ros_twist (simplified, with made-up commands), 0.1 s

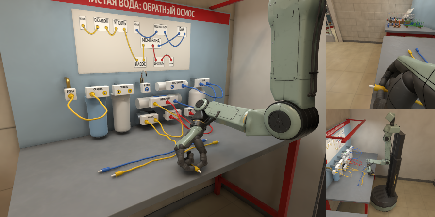R 276 72 13, -48 24 -84, 47 88 -2, 0, tips 22 41 128, 25 68 130, 8 52 84, -14 48 75. Base. Camera -41 609 396, 64 -73 -24, -76 -65 -1

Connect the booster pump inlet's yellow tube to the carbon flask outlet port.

twist: {linear: {x: 0.134, y: -0.073, z: 0.131}, angular: {x: -0.46, y: 0.11, z: -0.16}}
gripper: {position: 0.000}
thumb: {thumb_x: -0.002, thumb_y: -0.019, thumb_z: 0.001}
index: {index_x: 0.000, index_y: 0.020, index_z: 0.011}
middle: {middle_x: -0.002, middle_y: 0.000, middle_z: -0.022}
ring: {ring_x: 0.000, ring_y: 0.010, ring_z: -0.006}
cmd_vel: {linear: {x: 0.000, y: 0.000}, angular: {z: 0.00}}
